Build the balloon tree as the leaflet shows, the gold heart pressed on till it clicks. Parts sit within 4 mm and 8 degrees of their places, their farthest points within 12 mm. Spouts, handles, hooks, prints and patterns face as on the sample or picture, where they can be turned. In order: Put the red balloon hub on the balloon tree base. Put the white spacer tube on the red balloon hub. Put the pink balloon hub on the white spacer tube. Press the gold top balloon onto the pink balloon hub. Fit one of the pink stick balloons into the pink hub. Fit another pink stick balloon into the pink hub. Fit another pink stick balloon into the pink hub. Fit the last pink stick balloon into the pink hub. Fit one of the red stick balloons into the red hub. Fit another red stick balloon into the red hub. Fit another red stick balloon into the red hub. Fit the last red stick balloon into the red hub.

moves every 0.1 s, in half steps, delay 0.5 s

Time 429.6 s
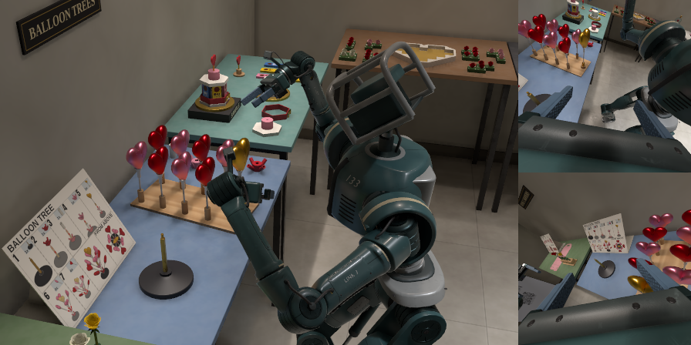C530 R493692679423545455469535589110e564735721 L495701569522554581597496477110e525720484

hold
R500494500 L500494500
R500482500e500482500 L500482500e500482500
R500464500e500464500 L500464500e500464500
R500452500e500452500 L500452500e500454500
R500446500e499446502 L500446500e497450501
R500448500e499448502 L500448500e497450501
R500454500e500454500 L500454500e500454500
R500464500e502464496 L500464500e503460497
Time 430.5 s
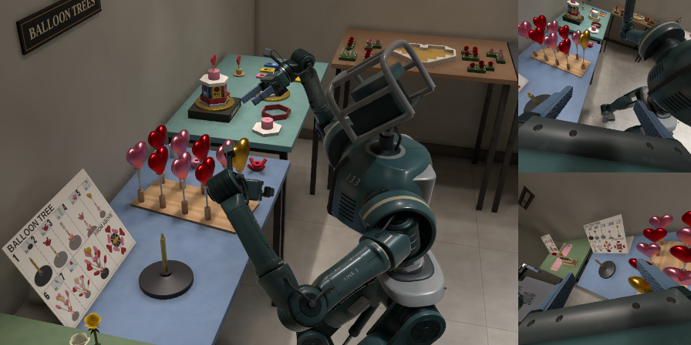C530 R493690679423545455469535589110e563733721 L495700569522554581597496477110e525719484

R500480500e502480495 L500480500e503474497
hold
hold
hold
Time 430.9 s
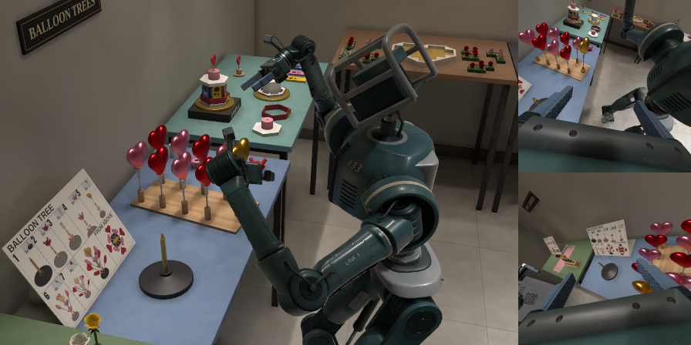C530 R493678679423545455469535589110e563722722 L495688569522554581597496476110e524708485

hold
L501498498500500500460
L501500487500494500460
L501500474500486500460
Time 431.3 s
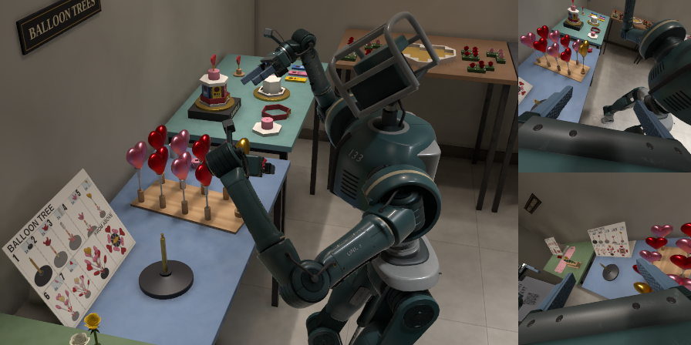C530 R493674679423545455469535589110e564717721 L496684569522554581597496476110e525702484

L500500456498478499460
L500500441497472501466
L500500430497466501500
L499500423498462499500
L500500421496462498500
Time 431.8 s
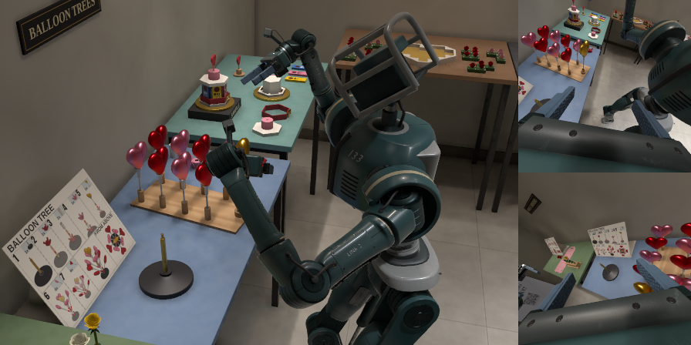C530 R493674679423545455469535589110e564717721 L495684569522554581597496477103e526703483

L500500421496462498500
L500500421497462501500
L501500419497462501500
L500500417496462498500
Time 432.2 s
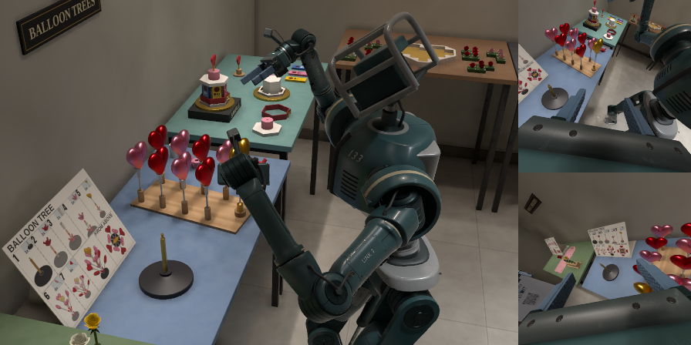C530 R493674679423545455469535589110e564717721 L495684557504555583600496498062e537702473

L499500419496462498500
L502500418496462500500
L503500418496462500500
L502500418498462499500
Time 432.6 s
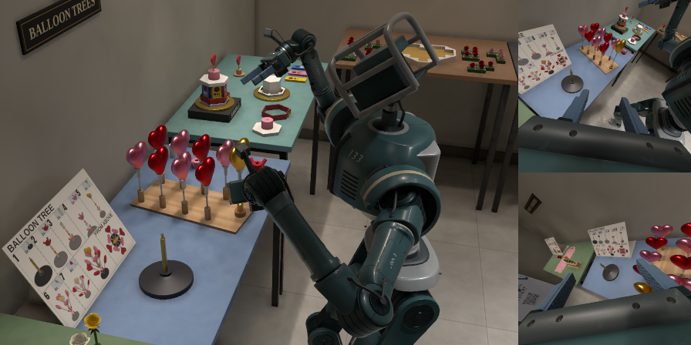C530 R493674679423545455469535589110e564717721 L495684540481557580596496526055e555700463

L500502417498462499500
L501502415496462500500e583454511
L503500414496462500500e577462514
L505500415498460499500e564466518
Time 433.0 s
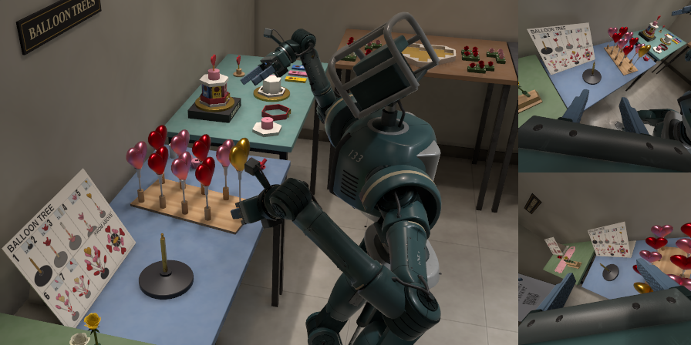C530 R493674679423545455469535589110e564717721 L495684524462559572587496550055e575694457

L504500417498462499500
L504500421496464498500
L504500427496468500500
L502500446497476501500
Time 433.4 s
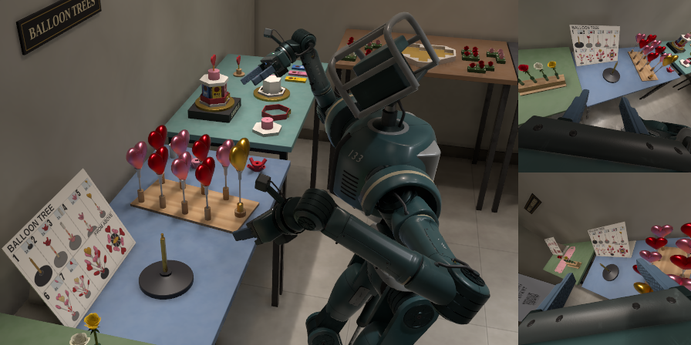C530 R493674679423545455469535589110e564717721 L496684507444560557570497572055e594683458

L501502463498484499500
L501502483500492500500
L501500494500496500500
hold
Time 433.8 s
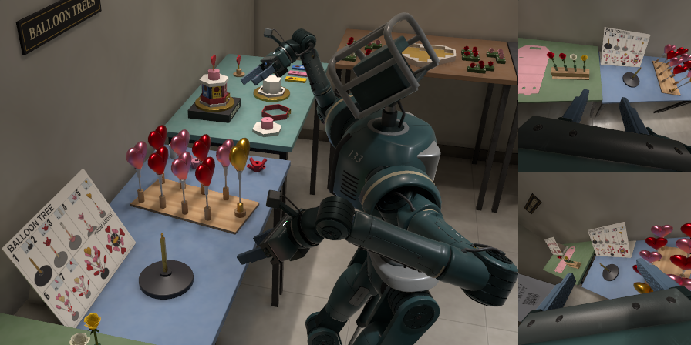C530 R493674679423545455469535589110e564717721 L497684487429561536544499590055e606677462

hold
B500500499
B499503491
B497509475
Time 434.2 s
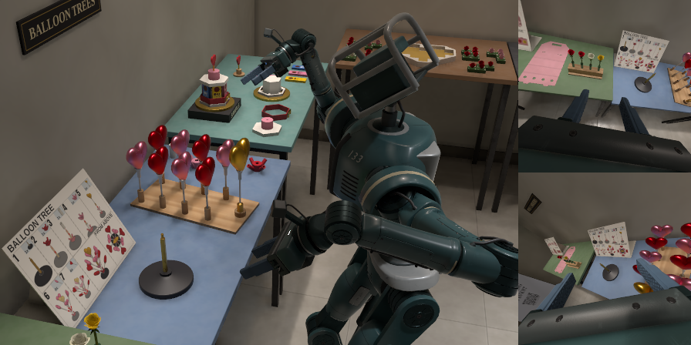C530 R493674679423545455469535589110e564717721 L497684478425562526532500595055e610674464

B495515457
B494520444
B494522436
B494524433
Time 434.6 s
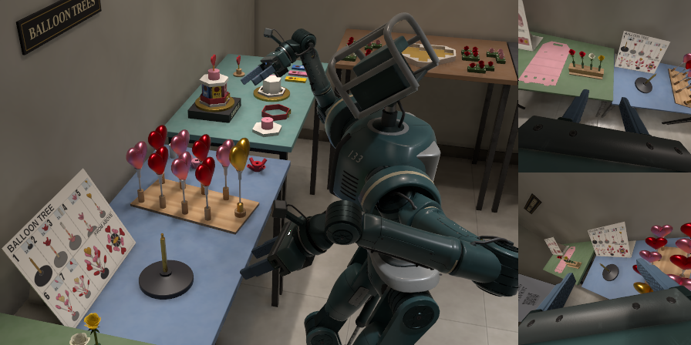C530 R493674679423545456469535589110e564717721 L497684478425562525532500595055e610674464

B494522436
B494519446
B496514459
B497508476
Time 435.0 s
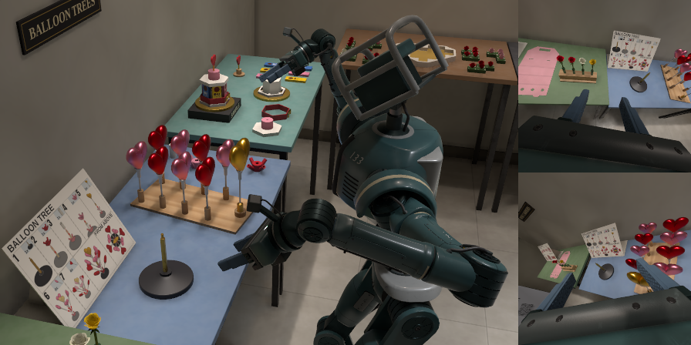C530 R508674685417545466481535592110e580717718 L486684485429562535544500590055e598674457

hold
hold
hold
hold
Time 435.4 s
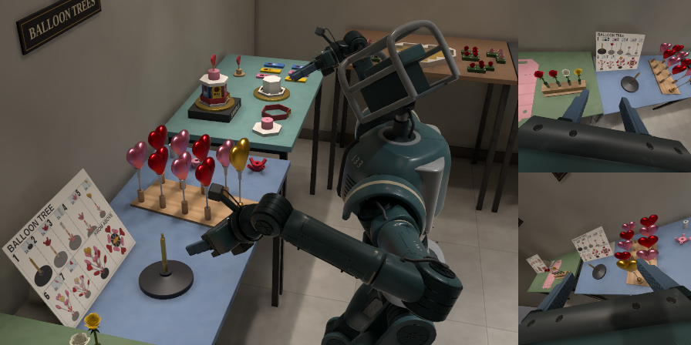C530 R529674689413545481498535594110e606717709 L471684496437562547559500581055e576674449

L500500500
hold
hold
hold
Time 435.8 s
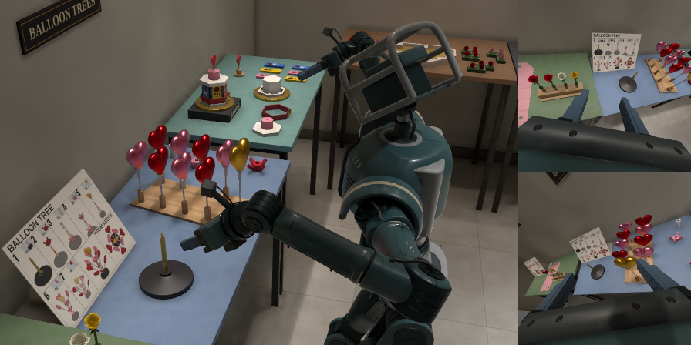C530 R532674689412545484500535594110e612717706 L469684498438562548561500579055e570674447

R497514507501502498460
R494532519502506496460
R490554533502512495460
R488570543502516490460
R484586552503518488460
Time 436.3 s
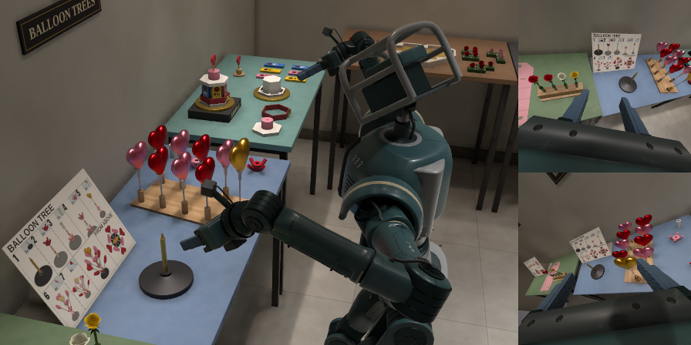C530 R532674689412545484500535594110e612717706 L469684499438562548561500579055e571674448

R484592556503518488460
R483596558503520488464
R483596558506520487500
R483596558506520487500
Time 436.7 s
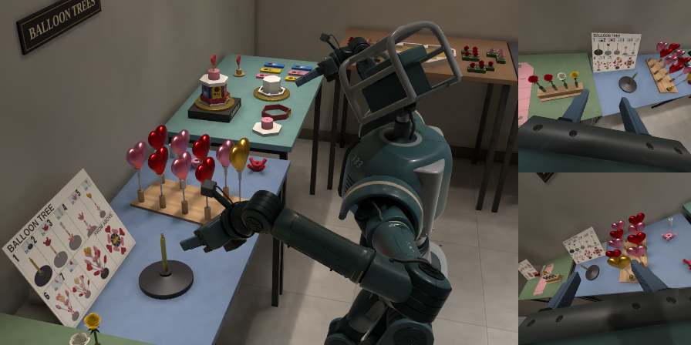C530 R530682694413548489507533594086e613721704 L469684499438562548561500579055e571674448

R484594556504520486500
R484594556503520488500
R485594559505520489500e517510486
R486594557505520489500
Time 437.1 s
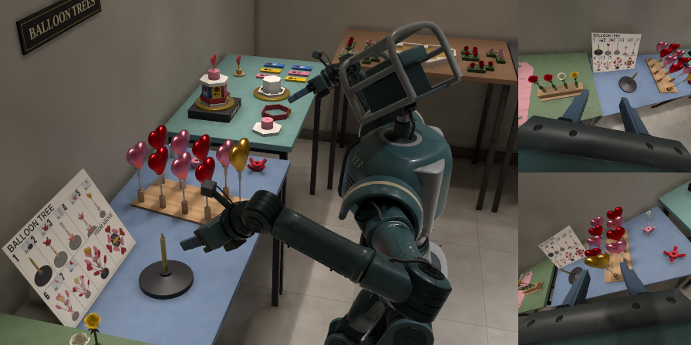C530 R526702706417555502522530593050e616731698 L469684499438562548561500579055e571674448

R484592556504520486500
R484592556504520486500
R484592556505520489500
R484594556505520489500
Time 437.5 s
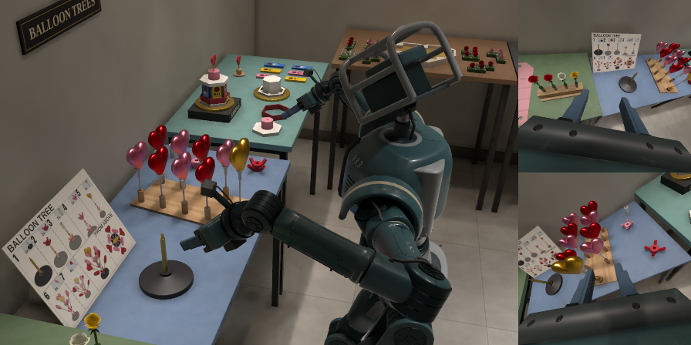C530 R522722718423562515538525589036e619736694 L469684499438562548561500579055e571674448

R484592556503520488500
R485590554503520488500
R485592554505522489500
R483592554505520489500
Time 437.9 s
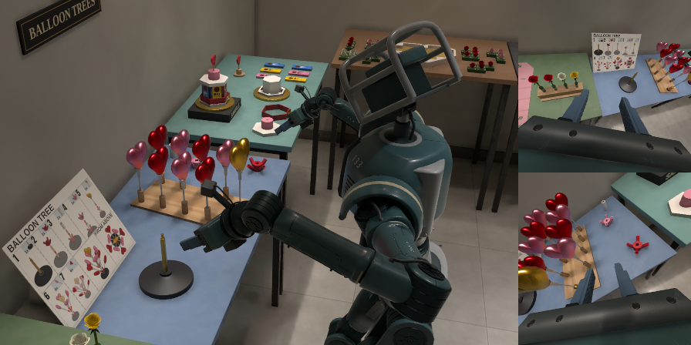C530 R519741730432568527552518583036e620737693 L469684498438562548561500579055e571674448

R483592554503520488500
R483582547502518490500
R486572542503516493500
R489552530502512495500
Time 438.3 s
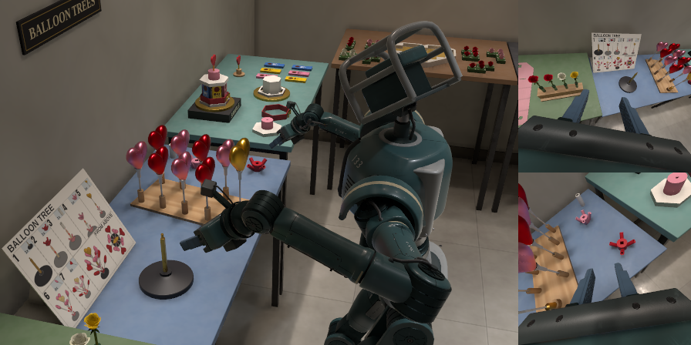C530 R515761742443573538565511575036e615738693 L469684499438562548561500579055e571674448

R494530519502508496500
R496514509
R498508505500502500500
hold
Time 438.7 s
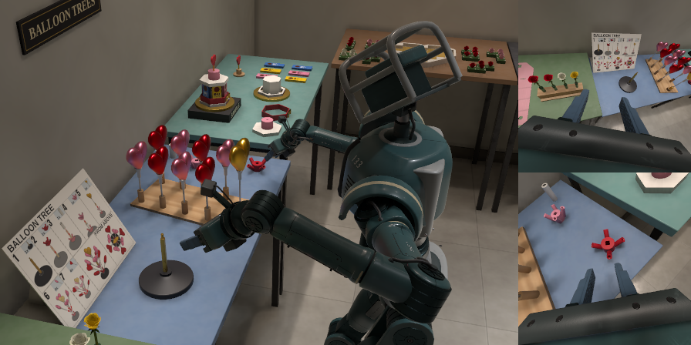C530 R512778752454576546574504567036e605742692 L469684499438562548561500579055e571674448

hold
R500500500
hold
hold
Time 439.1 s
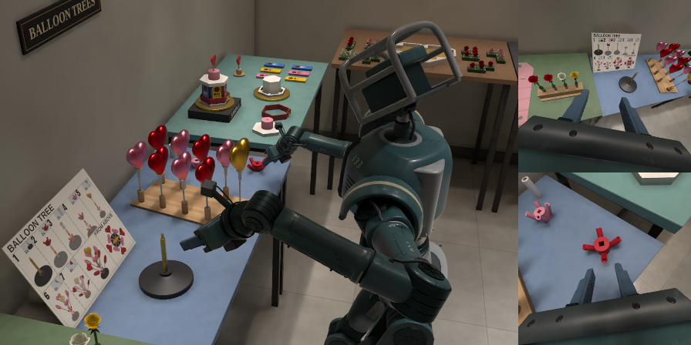C530 R511787756460577550578500562036e599744691 L469684498438562548561500579055e571674448

R495508506
R490518513
R484526521
R481532524
R481532524
R482532521
R486526516
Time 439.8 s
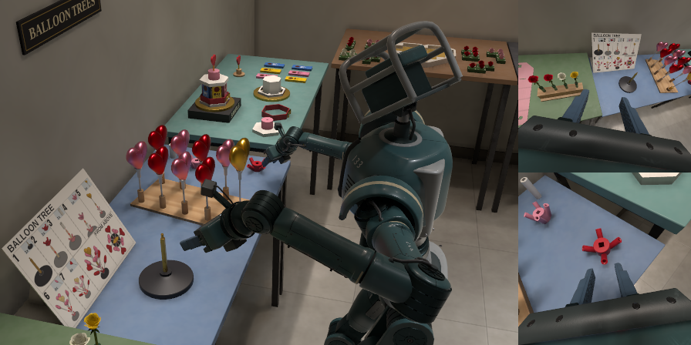C530 R510788758460576550579501562036e597744691 L469684498438562548561500579055e571674448

R491520511
R494510508
hold
hold
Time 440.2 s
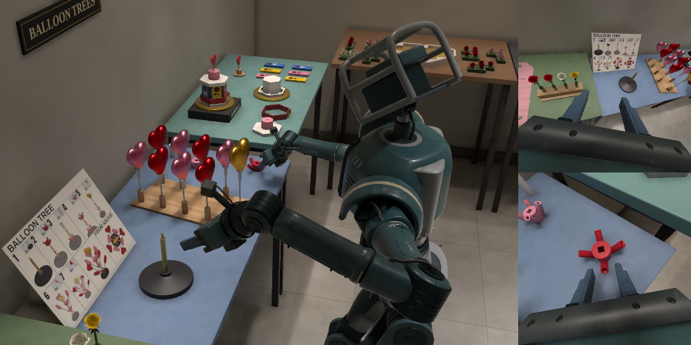C530 R506794762460576550579501562036e590744691 L469684499438562548561500579055e571674448

R500500500500500500473
hold
hold
hold
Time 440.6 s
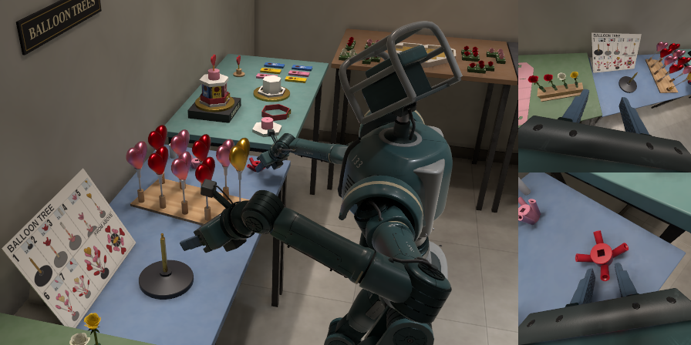C530 R504798765460576550579501562036e584743691 L469684499438562548561500579055e571674448

hold
hold
hold
hold
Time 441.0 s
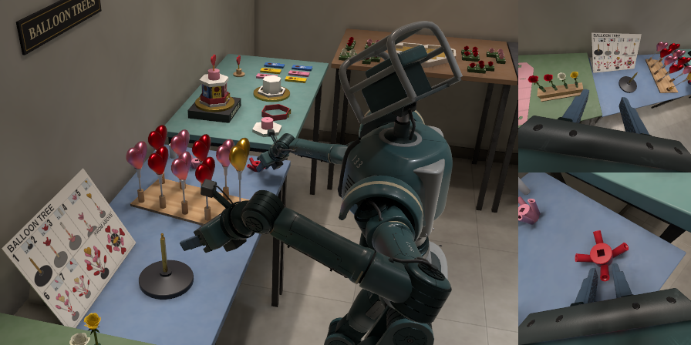C530 R504798765460576550579501562027e584743691 L469684498438562548561500579055e571674448

R500482500
R501464498
R500444496
R497432488500498500500
R489416475500494500500
R488406464500492500500
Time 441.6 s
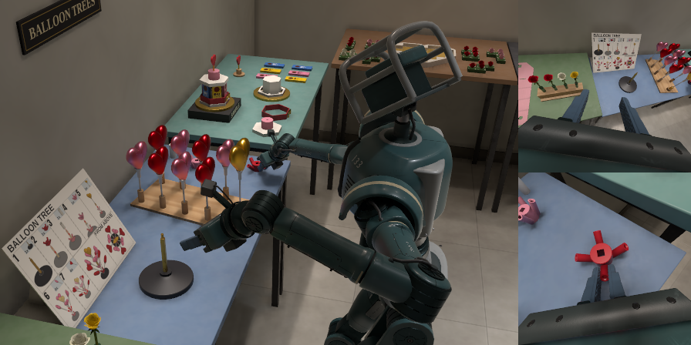C530 R504798765460576550579501562014e584743691 L469684499438562548561500579055e571674448

R486404459500490500500
R485402456500490500500
R483402455499490502500
R482402452499490502500
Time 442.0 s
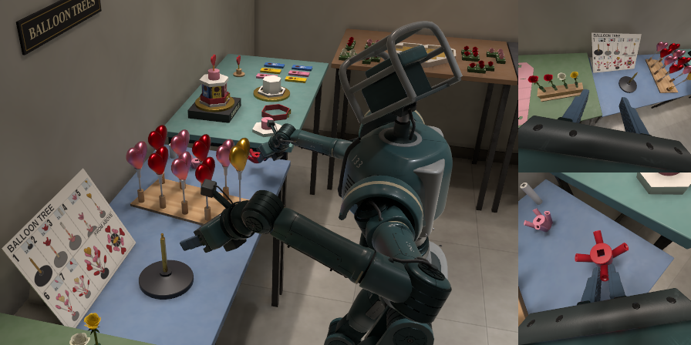C530 R503785763459576550578501563014e588742693 L469684499438562548561500579055e571674448

R480408447498488499500
R478412442500486500500
R474418436500486500500
R469424427500486500500
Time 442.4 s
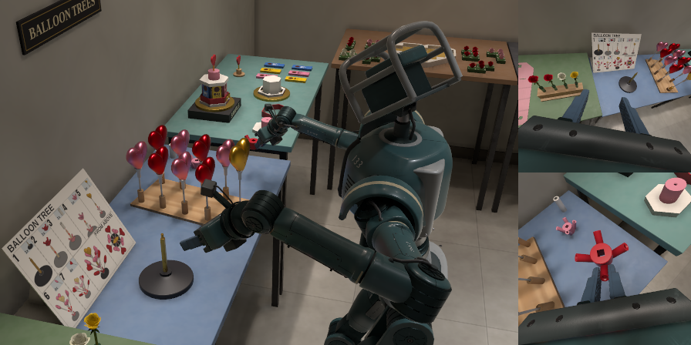C530 R501765754456576547573500568014e592738697 L469684499438562548561500579055e571674448

R465434421500484500500
R461444415500484500500e454496495
R458454411500484500500e448502488
R456460406500482500500e445502486
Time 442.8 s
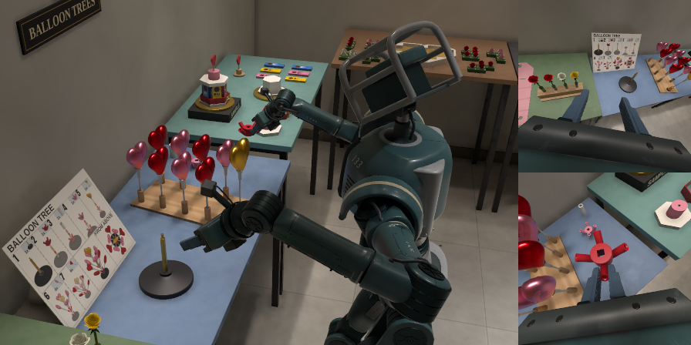C530 R496745742452576543567501574014e591733700 L469684499438562548561500579055e571674448

R455470405500482500500e447498485
R453476403499482502500e453486492
R452484400497482501500e454486490
R455488399498482499500e456486491
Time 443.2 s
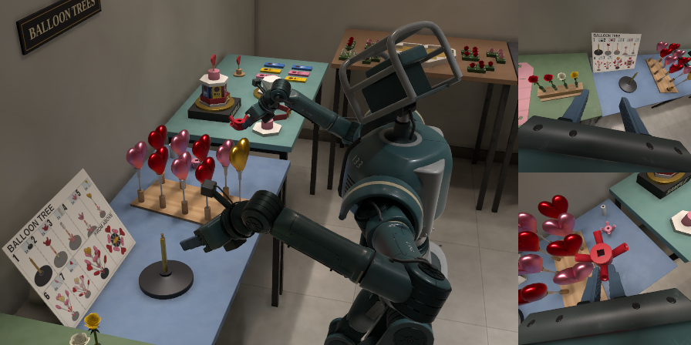C530 R489732725447576538558500581014e584730701 L469684499438562548561500579055e571674448

R456494397500480500500e452488485
R458498398500482500500e451496476
R459504396500482500500e452496474
R461508395500484500500e455492478
